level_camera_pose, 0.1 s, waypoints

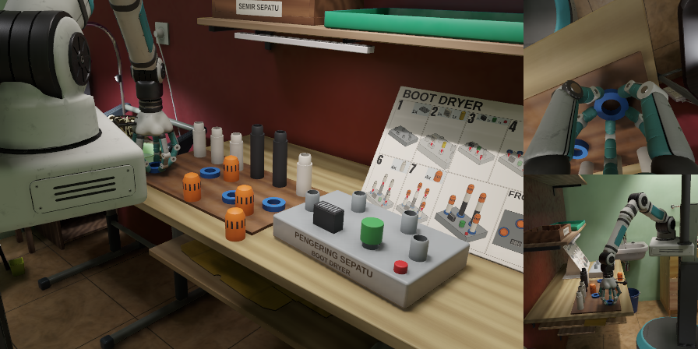R -286 461 1231, 0 100 1, 50 0 86, 47, tips 0 -30 146, 30 -10 147, 18 26 146, -19 26 146, -29 -9 146. Base. Camera 1254, 0 37 93, 100 -1 0
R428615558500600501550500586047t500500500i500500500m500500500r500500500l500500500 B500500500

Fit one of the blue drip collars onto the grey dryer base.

R428615558500600500551500586032t500510496i484506493m490487493r511487493l513505494 B501500500
